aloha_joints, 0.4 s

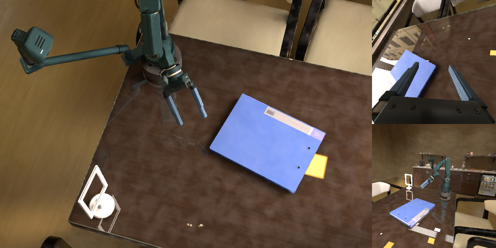R joints 26 -1 143 120 22 83, 308 -41 131, 79 -1 -61, -41 -75 -51, 80. Camera 1002 -355 1619, -41 17 -89, 48 88 -5
[0.448, -0.024, 2.499, 2.088, 0.389, 1.451, 0.99]

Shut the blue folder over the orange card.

done
